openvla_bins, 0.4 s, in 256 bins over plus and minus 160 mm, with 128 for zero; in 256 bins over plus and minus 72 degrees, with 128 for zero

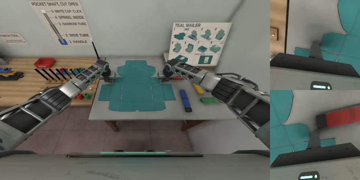R 224 -75 725, 4 34 94, 100 -3 -3, 0. L -199 -70 722, -4 34 94, 100 1 3, 0. Base. Head 0 55. Camera 1325, 0 -57 -82

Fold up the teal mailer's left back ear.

125 136 121 127 128 128 0 133 135 122 128 128 128 1 128 128 128 128 128
